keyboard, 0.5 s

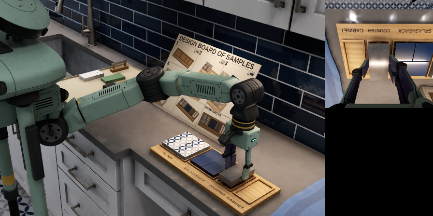R 237 712 1003, 0 100 1, -63 0 78, 49. Base. Camera 1681, 1 46 89, 100 -3 0

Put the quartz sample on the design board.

> f12 x10
